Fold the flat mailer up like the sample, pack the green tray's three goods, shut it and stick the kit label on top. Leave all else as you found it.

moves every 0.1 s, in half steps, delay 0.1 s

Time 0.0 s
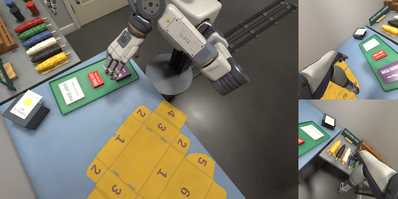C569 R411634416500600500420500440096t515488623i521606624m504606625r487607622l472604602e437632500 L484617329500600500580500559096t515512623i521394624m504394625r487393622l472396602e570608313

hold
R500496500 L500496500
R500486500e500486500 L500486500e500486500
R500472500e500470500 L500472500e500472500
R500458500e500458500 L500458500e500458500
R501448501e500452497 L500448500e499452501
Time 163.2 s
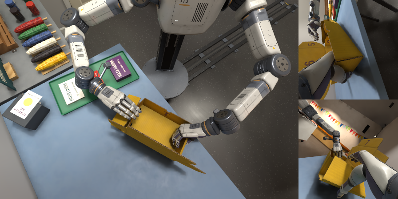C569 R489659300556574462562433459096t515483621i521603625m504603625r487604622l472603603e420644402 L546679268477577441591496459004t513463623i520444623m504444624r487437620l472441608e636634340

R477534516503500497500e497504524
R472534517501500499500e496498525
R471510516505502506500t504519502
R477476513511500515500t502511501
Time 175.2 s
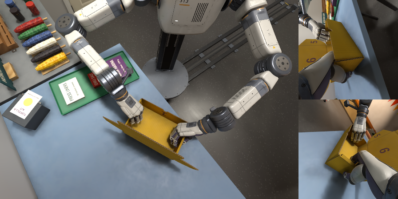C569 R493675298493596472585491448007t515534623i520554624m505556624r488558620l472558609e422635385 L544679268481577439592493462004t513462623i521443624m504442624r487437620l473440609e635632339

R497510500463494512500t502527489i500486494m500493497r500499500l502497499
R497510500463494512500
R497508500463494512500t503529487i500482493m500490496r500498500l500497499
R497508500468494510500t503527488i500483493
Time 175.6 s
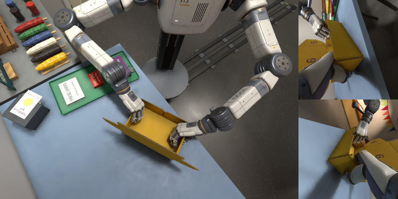C569 R493675298487585449588486455005t515535622i520555624m504556624r488558620l473558609e420634391 L544679268481577439592492462004t513462623i521443624m504442624r487437620l473440609e635632339

R499506499476496509500t502525490i498484493m500491496
R499506499t501523491i495487494m501493496r500498499
Rt501520493i495489495m501494497r500498500
Rt502516495i500489496m501494497r500499500l502496499
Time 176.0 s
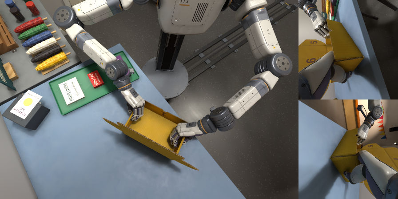C569 R493676298484577438590485459004t514535622i520553624m504555624r487557620l472558610e419635393 L544679268481577439592492462004t513462623i521443624m504443624r487437620l473440609e635632339

Rt501515495i500490496m500495497
Ri500491496r501498499
R496506496t502518493i500489495m500494496
R496510496499500499500
R496514496497498497500m500494497
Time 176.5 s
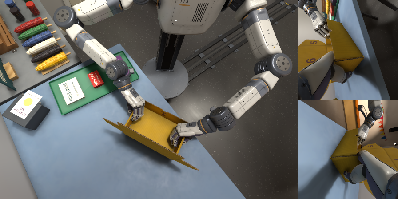C569 R493676298485577438590484459004t514535623i521553624m504555624r488557621l472558610e419635393 L544679268481577439592492462004t513462623i521443624m504442624r487437620l473440609e635632339

R494520497
R493528498
R493538498500500497500
R490546498t504520493i499490496m501496499r500499500l501497499
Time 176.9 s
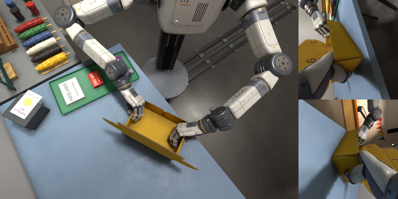C569 R493676298486576436590483460004t513535622i521553624m504555624r488557621l472558610e419635394 L544679268481577439592492462004t513462623i521443624m504442624r487437620l473440609e635632339

R489552499501498499500
R487556498500498500500
R487558498
R487558498500500503500
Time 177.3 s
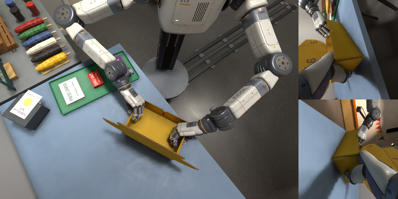C569 R493677298488577437590481460004t511535622i520553624m505555625r488557621l471559610e419635394 L545679269482577439592492462004t513462623i521443624m504442624r487437620l473440609e635632339

R486558497501502507500
R486558497502506511500
R486558497504510516500
R486556497505512517500
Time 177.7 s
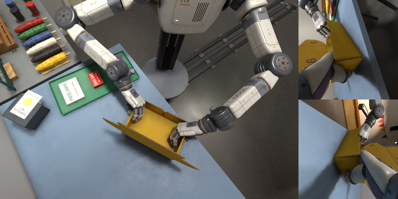C569 R493678299482578440589487456004t510536622i520554625m505556625r488558621l471559610e420637392 L545679269482577439592492462004t513462623i521443624m504443624r487437620l473440609e635632338

R486556497506514519500
R486554497506514516500
R485548492502510514500
R489532491
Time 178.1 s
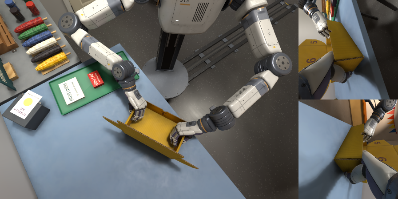C569 R493680299471580448585497448004t513535623i520554625m505555625r488557621l472557609e423641388 L544679269481577439592492462004t513462623i521443624m504442624r487437620l473440609e635632339

R493514490494500505500
R495508488494498503500
R495508488
hold
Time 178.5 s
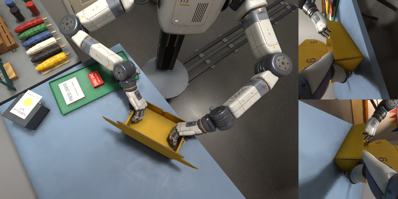C569 R492679298470579447586498448004t513535623i520554625m505555625r488557621l473557609e423641387 L544679269481577439592492462004t514462623i521443624m504443624r487437620l473440609e635632339

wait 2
R499508493 L500516497
R502510493 L503516497 B500500498
R505510490496498501500 L509516498501500501500 B500500496
R509510489 L511514498t507478491i499508497m500507498 B500500495
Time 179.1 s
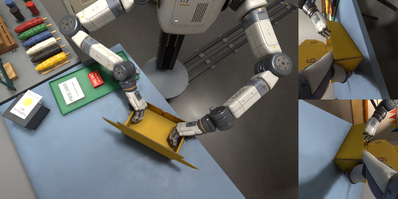C569 R492679298470579447586498448004t514535623i520554625m505555625r488557621l473557609e423642388 L544679269481577439592492462004t514462623i521443624m504443624r487437620l473440609e636632338

R510508488497496503500 L516516496501498501500 B500500494
R515508487497496503500 L519516497 B500500492
R519510485497496503500 L523516495501498501500 B500500490
R521510484496496501500t503520492 L526514496501498501500e521500508 B500500488
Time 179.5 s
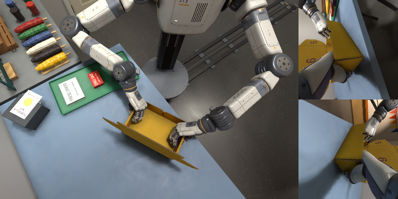C569 R492679298469579447586498448004t514535623i520553625m505555625r488557621l473557609e424643388 L544679269481577439592492462004t514462623i521443624m504443624r487437620l473440609e636632337

R523510484497494500500 L531514496501496501500 B500500487
R526510481499494501500 L533516494501496501500 B500500486
R529510482497492503500 L537516496500494500500 B500500485
R531510480497492503500 L540516496501494501500 B500500483
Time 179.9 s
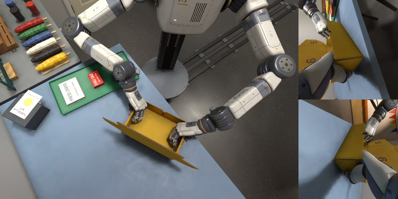C569 R492679298470579447585498448004t513535623i520553625m505555625r488557621l473557609e425646389 L544679269481577440592492462004t514462623i521443624m504443624r487437620l473440609e638631336

R535510479496492501500 L543516496501494501500 B500500482
R536510478496492501500 L545516496501494501500 B500500481
R538508476496490501500 L547516495500492500500 B500500480
R541510476499490501500 L550516495500492500500 B500500479
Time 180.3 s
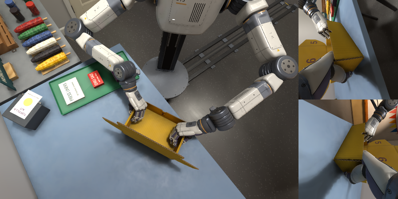C569 R492679298470579446586498448004t514535623i520553625m505555625r488557621l473557609e426648390 L544679269481577440592492462004t514462623i521443624m504443624r487437620l473440609e639631334

R542510475499490501500 L553516495501492501500e544496519 B500500478
R544510474496490501500 L555516496501492501500 B500500477
R545508475496490501500 L555516496501492501500 B500500477
R547508474496490501500e524508467 L558516496500490500500 B500500476
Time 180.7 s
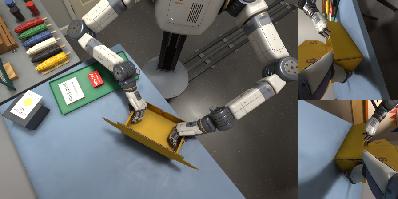C569 R492679298470579447586498448004t513535623i520553625m505555625r488557621l473557609e428650391 L544679269481577440592492462004t514462623i521443624m504443624r487437620l473440609e640629332

R547510474499488501500 L558516496500490500500 B500500476
R548510473497488500500 L561516496501490501500t506478491m501507497 B500500475
R548510473496488501500 L560516494501492501500 B500500475
R549508474496490501500 L561516496500490500500 B500500475
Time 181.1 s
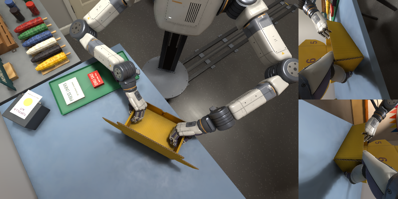C569 R492679298470579447586498448004t513535623i520553625m505555625r488557621l473557609e429651393 L544679269481577440592492462004t514462623i521443624m504443624r487437620l473440609e642628329

R548510473497490503500t502520492i500490496m500495497l499499500 L561516496500490500500 B500500475
R548510473499488501500 L561516496501490501500 B500500475
R548508473497488500500 L560516494501492501500 B500500476
R547508474496488501500 L558516496500492500500 B500500476
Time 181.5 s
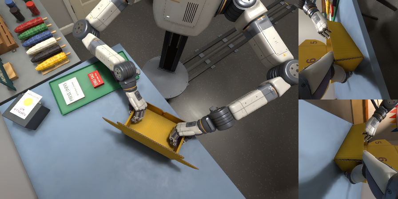C569 R492679298469579447586498448004t513535623i520554625m505555625r488557621l472557609e432653395 L544679269481577440592492462004t514462623i521443624m505443624r487437620l473440609e643628327

R547508474496490501500 L558516496500490500500e545492526 B500500476
R547510474499490501500 L558516496501490501500 B500500476
R547510474497490500500 L558516496501492501500 B500500477
R544508477496490501500l500498500 L555516496501492501500 B500500478
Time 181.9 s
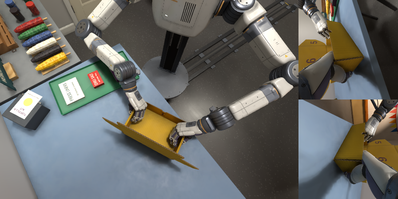C569 R492679298469579447585498448004t513535623i520554625m505555625r488557621l472557609e435654397 L544679269481577440592492462004t514462623i521443624m505443624r487437620l473440609e644626325

R544508477496490501500 L553516495500492500500 B500500478
R541510476497490503500 L550516495500492500500 B500500479
R538510479499490501500m500496498l501497499 L547516495500494500500 B500500481
R535508479497492500500 L544516495501494501500 B500500482
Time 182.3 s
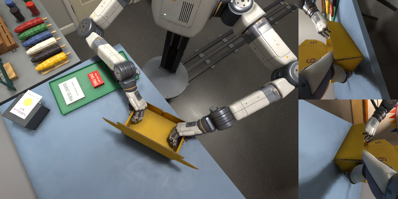C569 R492679298469579446585498448004t513535623i520554625m505555625r488557621l472557610e436654398 L544679269482577439592492462004t514462623i521443624m505443624r487437620l473440609e644625325

R533508480497492500500 L543516496501494501500 B500500483
R531508480496492501500 L540516496501494501500 B500500484
R529510482497492503500 L537516496500494500500 B500500485
R526510484 L533516497500496500500 B500500487
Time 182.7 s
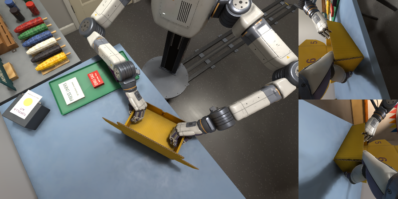C569 R492679298470579446586498448004t513535623i520553625m505555625r488557621l473556609e438654399 L544679269481578440592492462004t514462623i521443624m505443624r487437620l473440609e645624324

R522510485497494500500 L529516496501496501500 B500500488
R520508487 L526516496 B500500490
R518508487497496500500 L521516497500498500500 B500500491
R513510488497496503500 L519516497500498500500 B500500493
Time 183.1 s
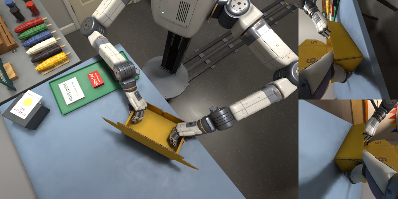C569 R492679298470579447586498448004t513535623i520553625m505555625r488557621l473556609e439654400 L544679269481578440592493462004t514462623i521443624m505443624r487437620l473440609e645623323

R510508491 L514516498 B500500494
R506508492497498500500 L510516496 B500500496
R505510493 L506516497t505478491i500507498
hold
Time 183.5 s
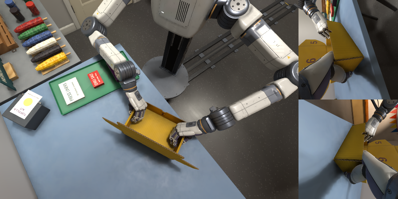C569 R492679298470579447586498448004t513535623i520553625m505555625r488557621l473556609e440654401 L544679269481578440592492461004t514462623i521443624m505443624r487437620l473440609e644622323

hold
R501500499499498501500t501518493i500491496m500497499 L500502494507508510500t505480492i499506498
R500498500497496503500t501515495i500493497m500498499l500498500 L500500492509514519500t504483494i499505498m500506497r500500501
R491498502496496501500t500513495i500494497 L490500492508514517500t504485495i499503499
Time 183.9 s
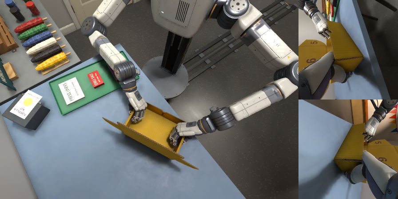C569 R492679298470579447586498449005t513535623i521553625m505555625r488557621l473556609e440654401 L544679269480578441592494460004t514462623i521443624m505443624r487437620l473440609e645622323

R478500509t500511496m500499499r500500501 L479502500502512511500t503487495i500502499m500505497
R461502514496502498500t500510497i499495498 L459506505501512507500t502488496i500501500m500504498r500501500
R448502517496504496500t500509497 L444506507501512507500
R440502520495504494500r500498499 L437506508503514506500t502489496i500501500
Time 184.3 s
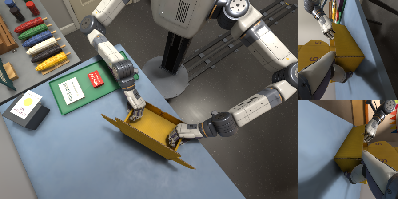C569 R488679300469578446586498448006t514534623i521554625m505556624r488557622l473555610e437653405 L539678268470578446589502454006t514464624i521443624m504443624r487437621l473440609e641625321

R441502521t499510497i500494498m500497500 L439508510501514507500i500500499
R451504518496500496500l500498499 L450508508501512507500t502489497m500503499
R463504512m500498500r499500500 L466508507503510506500i500499500
R476504506 L480508505503508506500i500501500
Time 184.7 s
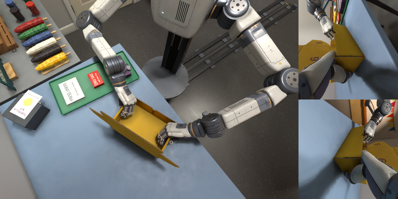C569 R480678303470578445584495447006t514534623i521554625m505555625r488556621l473555610e433653410 L529678270466578448586504449006t514464624i521443624m504443624r487437621l473440609e635627318

R486504502
Rt499510497r500499500l500499500
hold
hold
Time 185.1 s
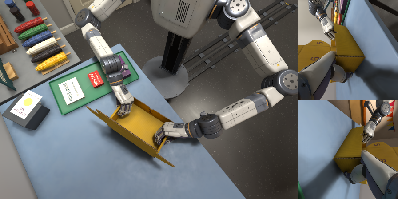C569 R478678304470578446584495446006t514534623i521554625m505555625r487556621l473556610e431653412 L526678270464578449585505448006t514464624i521443624m504443624r487437621l473440609e634627317

R492500500t499505499i500497500m500499500l500499500 L500506500t501494498m500501499
R492496500496498498500t500500499i500499500m500499500r500501500l500500499 L500500500t500499500i500499500m500499500
R492486500t500498500i500502500m500502500r500503500l500502500 L500490500500506506500t500502500i500498500m500498500r500498500l500498500e504496502
R496474501497498497500t500496500i500504499m500504500r500505500l499505500 L499478501501506504500t500505500i500496500m500496500r500495500l500495500
R498454504503498494500t500489500i500514500m500516500r500509500l499514500 L501456501507504502500t500512500i500488501m500490500r500489500l500491500
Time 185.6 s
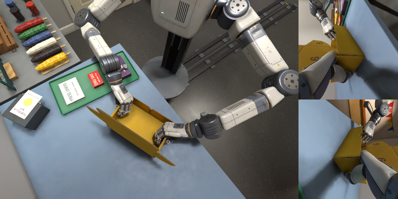C569 R477676304471578445584494447010t513532623i521556625m505557626r487558621l473558610e431651412 L526676270463578450584506446011t514466624i521441624m504440625r487436621l473438609e634626317

R503438506509498489500t501478501i500526500m500519500r500521500l500523500 L503436506513504496500t501523500i500474501m500478500r500478500l499482501
R504422507516498488500t501469501i500533501m500530500r500528501l500529499 L505422509519502491500t501531500i500466501m500468500r500469500l500470498
R504422507519500485500t501465499i500537499m500534500r500538500l499530495 L505422509522498488500t501532500i500467500m500463500r500473502l499468494
R490438509518512484500i500526499r501526501l500520494 L514436503522488491500t501523500r500478500l500479494
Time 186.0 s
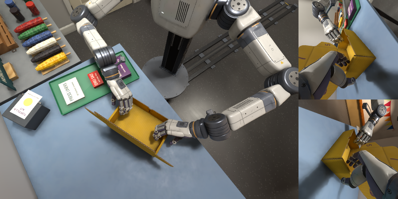C569 R478662306477585452584492447073t514502625i521591626m505588626r487588623l472590609e429644408 L527662272466585460584508447074t515496625i521406626m504408625r487405622l472409608e633621316

R472458514515526481500t501486498m499518499r501518499l500514493 L523454498521476497500t500516498m500485500l500489495
R460472518514532482500i500504499r500507499l500507496 L530466494523470501500i500495499r500494499
R460472518511532482500r500504499l499506497 L533468494521468502500i500497499
R460474515512534484500l499505497 L533468494523468501500e526478514
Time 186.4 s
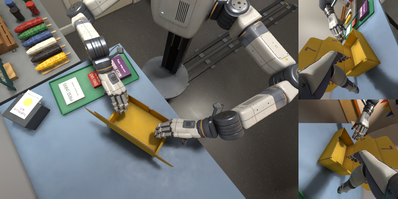C569 R471655309481591464571488431096t515488623i521605625m504606625r487606622l473600604e427640410 L533654272473591468592515465096t515512623i521395624m504394625r487394622l472398603e637618317

R460474515512534484500m500501500 L531468493521468500500
R461476517512534484500 L530466494523468501500
R458478516509534483500 L533468494523468501500
R460484515508536485500 L533466494520468501500
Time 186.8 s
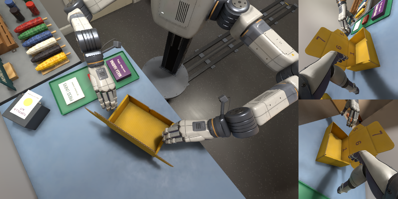C569 R463650313485596476552487415096t515488623i521606624m504606625r488607622l473601604e424638412 L539648271479595477598519488096t515512623i521397625m504393625r487393622l472398603e641614320

R460490512505536487500 L531468493520468501500
R461498511503538492500 L530468494523468501500
R461502511503538494500 L531468493523468501500
R460502509503538494500e491494517 L531468493521468500500
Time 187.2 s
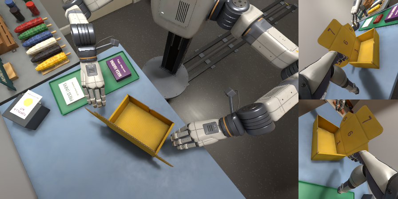C569 R455649316486597482527487405096t515488623i521606624m504606625r488607622l473601604e423637415 L546641270482598487597520513096t515512623i521397625m504393625r487393622l472398603e644612323

R460502509502538493500 L530472494518472499500
R458502511502538493500 L523480495514478501500
R461502511502538493500 L513486496508486500500
R460502509502538493500
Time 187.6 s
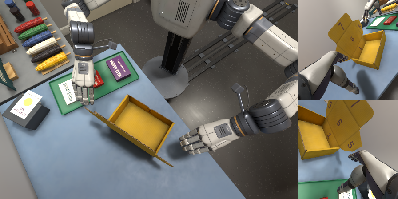C569 R447649318487598487500487401096t515488623i521606624m504606625r488607622l473601604e422637418 L551637269483598494594518531096t515512623i521397625m504393625r487393622l472398603e646611324

R460502509502538493500 L501498499501498499500
R458502511503538494500
R460502512503538494500
R461500511503538494500
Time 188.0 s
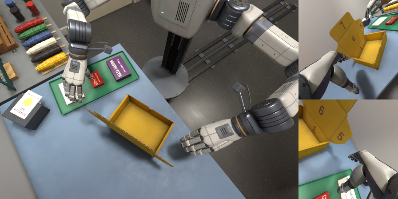C569 R439650320489599492474489404096t515488623i521606624m504606625r488607622l473601604e421637418 L551636269484599495593517532096t515512623i521397625m504393625r487393622l472398603e646611324

R460500509502538493500
R460500509502538493500
R458502511502538493500
R461502511503538494500
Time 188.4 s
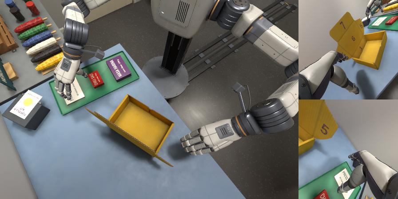C569 R432650322492600495452492413096t515488623i521606624m504606625r488607622l473601604e421637418 L551636269484599495593517531096t515512623i521397625m504393625r487393622l472398603e646611324

R461502511503538494500
R461502511503538494500
R458502511502540493500
R458506511502538493500e500492494
